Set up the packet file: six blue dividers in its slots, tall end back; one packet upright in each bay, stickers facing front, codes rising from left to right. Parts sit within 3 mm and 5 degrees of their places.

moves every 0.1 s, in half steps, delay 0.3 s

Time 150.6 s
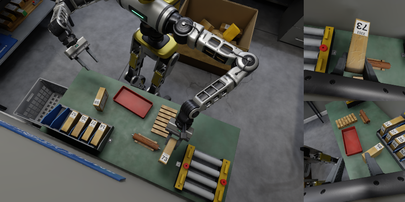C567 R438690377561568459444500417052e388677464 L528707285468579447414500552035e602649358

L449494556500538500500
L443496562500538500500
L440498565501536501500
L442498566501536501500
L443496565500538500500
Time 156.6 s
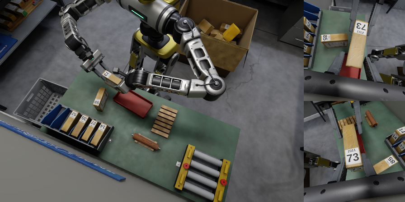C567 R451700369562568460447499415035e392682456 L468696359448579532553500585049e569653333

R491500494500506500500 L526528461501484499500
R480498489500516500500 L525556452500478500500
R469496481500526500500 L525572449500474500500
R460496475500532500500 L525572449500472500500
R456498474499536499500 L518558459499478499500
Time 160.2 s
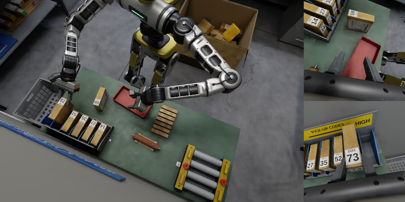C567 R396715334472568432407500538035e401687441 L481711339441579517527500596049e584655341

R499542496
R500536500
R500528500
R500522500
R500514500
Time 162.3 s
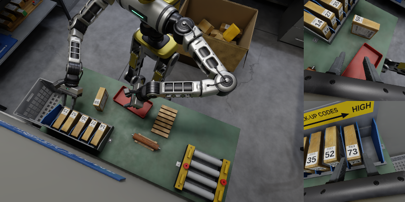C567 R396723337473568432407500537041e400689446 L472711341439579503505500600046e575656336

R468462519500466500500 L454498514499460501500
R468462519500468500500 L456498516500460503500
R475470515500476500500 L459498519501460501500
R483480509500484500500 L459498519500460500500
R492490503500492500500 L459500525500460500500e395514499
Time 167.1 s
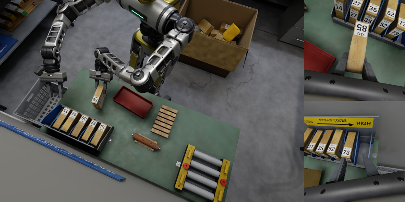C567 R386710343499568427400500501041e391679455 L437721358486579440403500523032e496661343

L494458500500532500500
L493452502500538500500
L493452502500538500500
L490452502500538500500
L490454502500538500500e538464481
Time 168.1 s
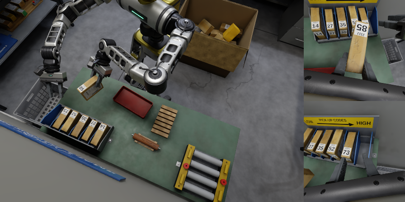C567 R386710343499568427400500501041e391679455 L433698359455579458432500573032e511644334

L506476506500534500500
L514482511500536500500
L520490514500538500500
L521496512500538500500
L521500512500538500500e552498489
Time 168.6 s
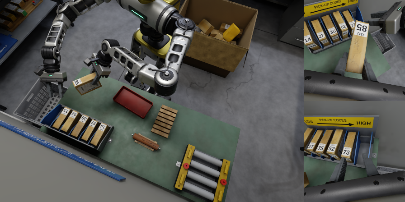C567 R386710343499568427400500501041e391679455 L434692360445579473457500590032e521642331

L523504514500538500500
L523504514500538500500
L524506515500538500500
L527508515500540500500
L530510515500540500500
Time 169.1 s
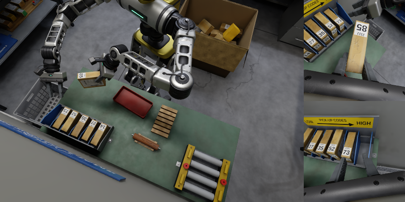C567 R386710343499568427400500501041e391679455 L440692364439579495492500600032e535643328

L531510516500538500500
L533510518500538500500
L533512518500538500500
L536514518500540500500
L537516519500540500500e528506502
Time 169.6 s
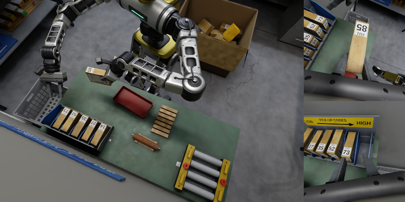C567 R386710343499568427400500501041e391679455 L448695368441579517528500596032e546645328

L538514518500538500500
L537514516500534500500
L531514514500528500500
R501498501500498500509 L523510511499522501500
R514490511500494500500 L511504505499512501500
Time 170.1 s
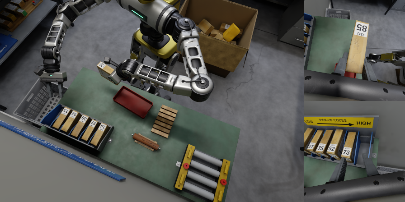C567 R386710343499568427400500501041e391679455 L458699373451579537559500581032e553648328

R529478522500486500500 L504502501500504500500
R547466537500478500500
R563456550500472500500
R573454557500468500500
R577456558501466499500
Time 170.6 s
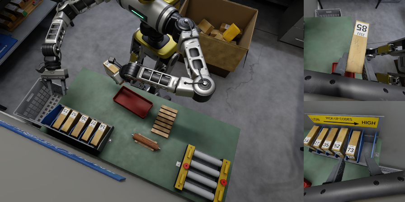C567 R392706348506568427400500491050e389677460 L462701374454579541567500574032e555650329

R579462560503464500500
R579466562501464501500
R580470564500466500500
R582476565501466499500
R583482567501466499500
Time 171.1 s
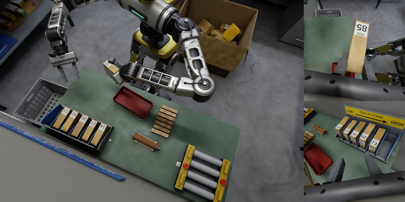C567 R413694364528568433408499461050e386674470 L462701374454579541567500574032e555650329

R583486567500468500500
R580492567500468500500
R576496562501470499500
R560500550501476499500
R542502535501482499500
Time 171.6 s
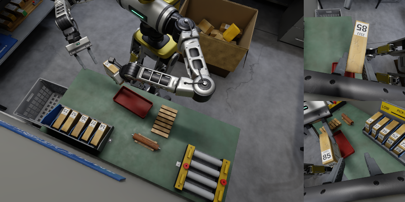C567 R435690381546568444423499436050e386673477 L462700374454579541567500574032e555650329

R522502518
hold
hold
hold
R508510491
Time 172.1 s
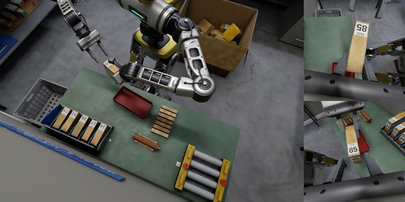C567 R445690389554568451433500426050e386673479 L462700374454579541567500574032e555650329

R517522483
R525530477
R526532476
R524530478497500500500e507514476
R520524483
R510512490
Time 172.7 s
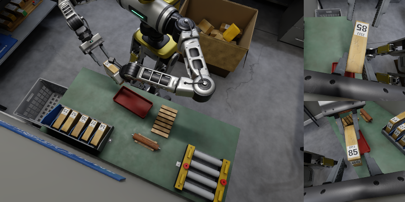C567 R449695386554568451433500426050e387677474 L462700374454579541567500574032e555650329

R504504496
hold
R499500501501500499495
hold
R500500500500500500495
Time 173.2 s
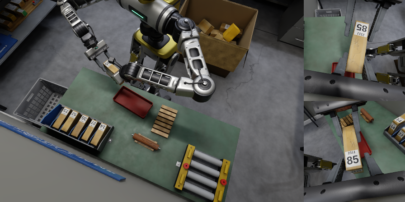C567 R452699382554568450433499426050e388679471 L462700374454579541567500574032e555649329

hold
R500500500500500500495
hold
R500500500500500500495
R500500500
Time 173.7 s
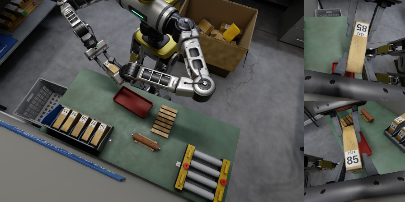C567 R452699382554568451433500426035e388679471 L462700374454579541567500574032e555650329

R500500500500500500495
hold
hold
hold
L500500500500500500514
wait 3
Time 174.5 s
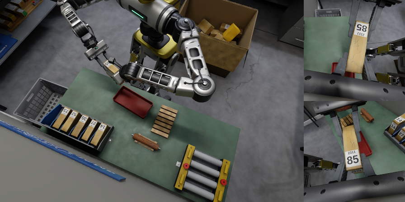C567 R452699382554568451433500426032e388679471 L462700374454579541567500574034e555649329

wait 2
L511482491
L522462480
L536446468
L545448460
L547484460
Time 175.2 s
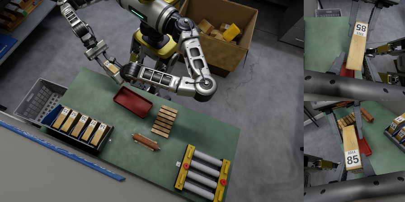C567 R452699382554568451433500426032e388679471 L464697372454579541567500574046e558648329

R499500499 L543526461
R486500492500506500500 L536544468
R471498484500516500500 L527542478
R454496472500526500500 L514526488
R440496464500532500500
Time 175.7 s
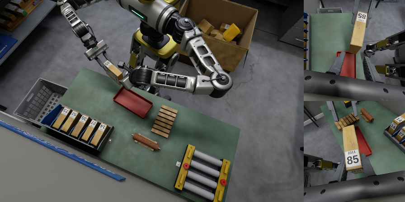C567 R451699382554568450432500427032e388679471 L475695362454579541567500574046e573650334

R433496460500534500500
R433496460499536501500
R433496460499536501500
R434496461499536499500
R433496463499538499500
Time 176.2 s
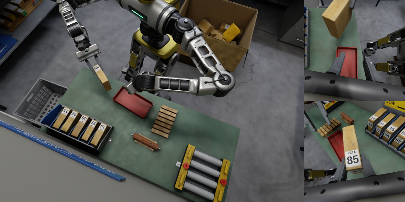C567 R435698373537568437413500450032e388677472 L477699360454579541567500574046e574651335

R433498463500538500500
R431498462500536500500
R430496463499536501500
R432496464499536501500
R433496466500536500500
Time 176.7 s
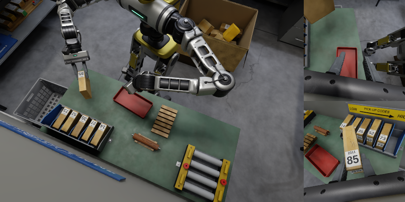C567 R417698362513568428402500482032e388678468 L477699360454579541567500574046e574651335

R432496464500536500500e502494469
R433496466499536501500
R440498470499536501500
R447500474500534500500
R457504478500528500500
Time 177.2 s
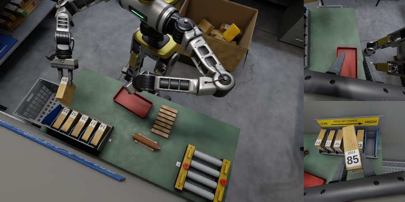C567 R398697353488568428401500516032e389677461 L477699360454579541567500574046e574651335

R469512481500520500500
R473532474
R471548467
R478550471
R490542479
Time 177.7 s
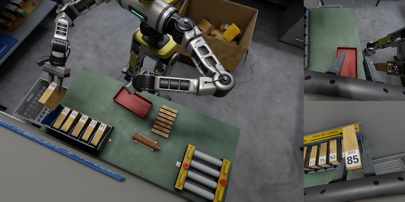C567 R387700346472568432407500538032e391679453 L477698360454579541567500574046e574651335

R497524489499500501500
hold
hold
hold
hold
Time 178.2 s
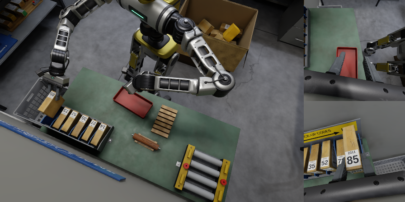C567 R383709341472568432407500538032e394682450 L477699360454579541567500574046e574651335

R496514487
R491532475
R488546466 L500500500
R487550465
R490550476
R494548489
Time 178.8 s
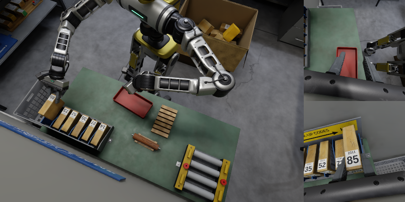C567 R382715336472568432407500538032e396683446 L477699360454579541567500574046e574651335

R499542496
R501536499499500499500
R501530501
R499524501
R500510500
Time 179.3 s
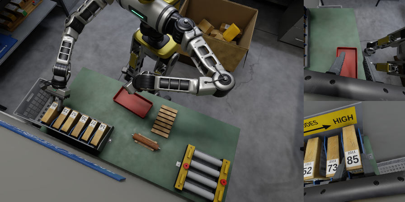C567 R380728333472568432407500538032e401687442 L477698360454579541567500574046e574651335

hold
hold
R500502500500500500510
R500502500500500500506
hold
hold
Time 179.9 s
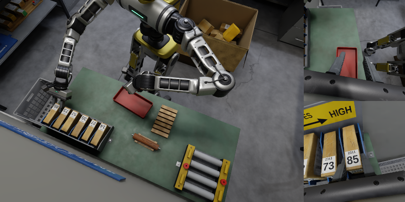C567 R380731333472568432407500538032e401688442 L477698360454579541567500574046e574651335

hold
hold
R504486513
R509472525
R513456538
R519444544
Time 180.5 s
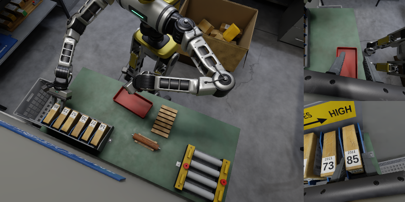C567 R381730334472568432407500538038e401688443 L477699360454579541567500574046e574651335

R519432546
R518424548501500499532e470472537
R519420546e472468534
R519424544e478470529
R515440534
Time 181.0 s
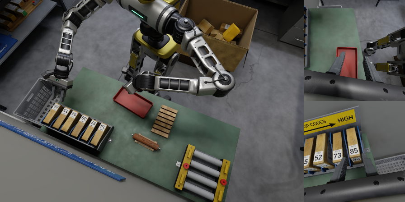C567 R385714345472568432407500538043e394684454 L477699360454579541567500574046e574651335

R509460522
R504480510
R501494504
hold
hold
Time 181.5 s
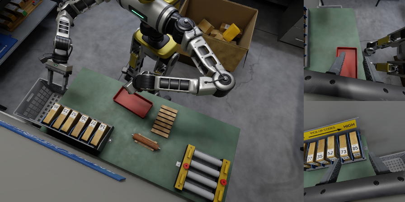C567 R389700353473568432407501538070e390679459 L477699360454579541567500574046e574651335

hold
hold
hold
hold
hold
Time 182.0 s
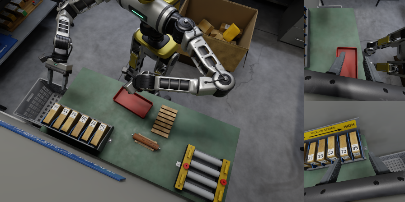C567 R389700354473568432407501538070e390679460 L477698360454579541567500574046e574651335

hold
hold
hold
hold
hold
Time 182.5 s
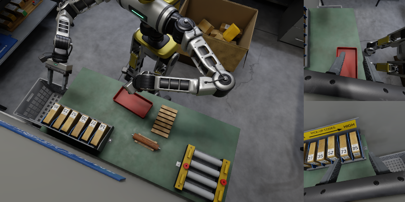C567 R389700354473568432407501538070e390679460 L477698360454579541567500574046e574651335

done
